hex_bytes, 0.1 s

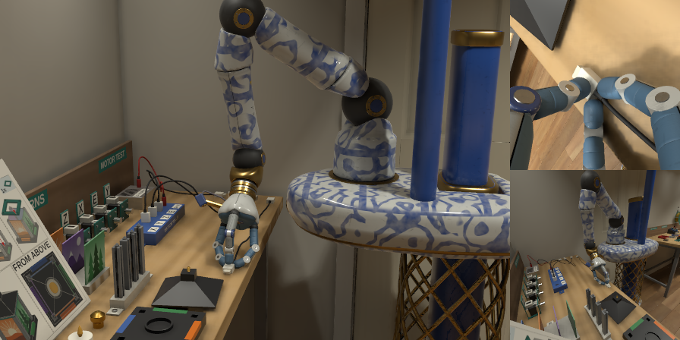R -50 494 1181, -15 70 -69, 16 71 69, 10, tips 0 -13 146, 11 5 145, -13 6 145. Base. Camera 510, 0 25 97, 100 0 0

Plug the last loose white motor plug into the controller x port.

80080C807800800800E7D8007C881E84582A8297CA82282C800800800
